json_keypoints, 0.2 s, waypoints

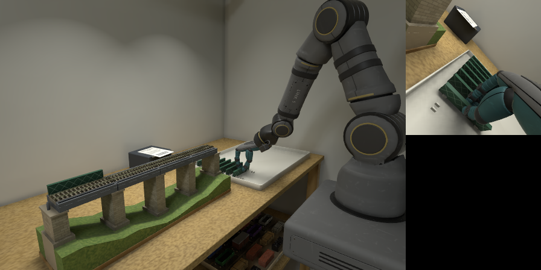R 446 -94 869, 15 0 -99, 99 0 15, 1, tips 13 33 104, 17 45 106, 3 46 105. Base. Camera 6 622 1181, 64 -74 -23, -76 -65 -1
{"arm": {"points": [427.7, -94.1, 987.1, 435.9, -94.1, 867.0, 456.3, -94.0, 870.1], "thumb": [12.8, 32.5, 104.1], "index": [17.3, 45.5, 105.6], "middle": [3.4, 46.0, 105.3]}, "base": [0.0, 0.0, 0.000]}

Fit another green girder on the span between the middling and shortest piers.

{"arm": {"points": [427.5, -93.8, 1001.5, 436.1, -93.8, 881.4, 455.8, -93.8, 884.5], "thumb": [14.3, 45.6, 99.0], "index": [17.3, 35.4, 101.8], "middle": [3.5, 41.0, 103.4]}, "base": [-0.2, 0.1, 0.000]}
